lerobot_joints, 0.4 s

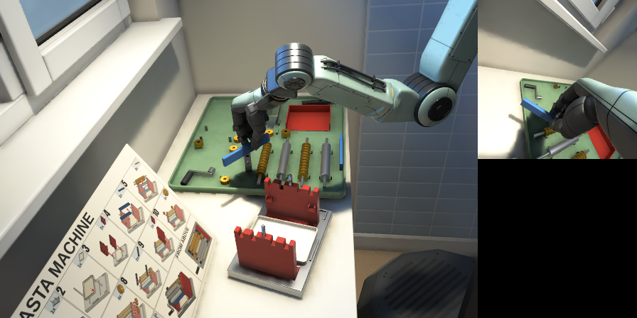R joints -73 16 107 -38 -103 55, 346 463 152, 5 1 -100, 100 4 5, 1, tips 18 45 148, 30 65 150, 5 66 149, -14 51 67. Torso joints 689. Base. Camera -371 912 720, 70 -40 -59, -56 -82 -11
{"j1.pos": -73.0, "j2.pos": 15.8, "j3.pos": 106.9, "j4.pos": -38.2, "j5.pos": -103.1, "j6.pos": 55.2, "grip.pos": 1, "thumb_x.pos": 18.4, "thumb_y.pos": 45.3, "thumb_z.pos": 148.3, "index_x.pos": 30.4, "index_y.pos": 65.4, "index_z.pos": 150.5, "middle_x.pos": 5.1, "middle_y.pos": 66.4, "middle_z.pos": 149.4, "ring_x.pos": -13.6, "ring_y.pos": 51.2, "ring_z.pos": 67.1, "t1.pos": 689.0, "forward.pos": 0.0, "left.pos": 0.0, "turn_left.pos": 0.0}

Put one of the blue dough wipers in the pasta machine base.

{"j1.pos": -84.4, "j2.pos": 17.6, "j3.pos": 107.2, "j4.pos": -35.8, "j5.pos": -101.0, "j6.pos": 49.5, "grip.pos": 0, "thumb_x.pos": 24.4, "thumb_y.pos": 79.6, "thumb_z.pos": 132.7, "index_x.pos": 26.9, "index_y.pos": 47.6, "index_z.pos": 143.2, "middle_x.pos": 7.1, "middle_y.pos": 51.7, "middle_z.pos": 141.6, "ring_x.pos": -13.6, "ring_y.pos": 51.3, "ring_z.pos": 67.0, "t1.pos": 689.0, "forward.pos": 0.0, "left.pos": 0.0, "turn_left.pos": 0.0}
